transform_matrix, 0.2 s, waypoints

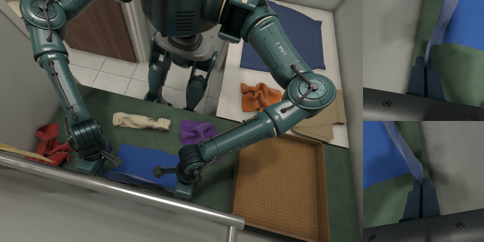R 644 -7 917, 42 8 -91, 89 16 42, 2. L 587 270 913, 40 8 -91, -90 -16 -41, 2. Base. Camera 577 235 1530, -34 -11 -93, -41 91 5
right matrix: -0.180 0.892 0.416 0.644 0.984 0.163 0.076 -0.007 0.000 0.422 -0.906 0.917; gripper: 0.002
left matrix: 0.177 -0.899 0.401 0.587 -0.984 -0.157 0.082 0.270 -0.011 -0.409 -0.913 0.913; gripper: 0.002
base: 0.000 0.000 0.000

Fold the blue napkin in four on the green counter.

right matrix: -0.197 0.882 0.429 0.631 0.980 0.176 0.089 -0.011 0.004 0.438 -0.899 0.913; gripper: 0.000
left matrix: 0.203 -0.890 0.409 0.568 -0.979 -0.183 0.089 0.264 -0.004 -0.418 -0.908 0.910; gripper: 0.000
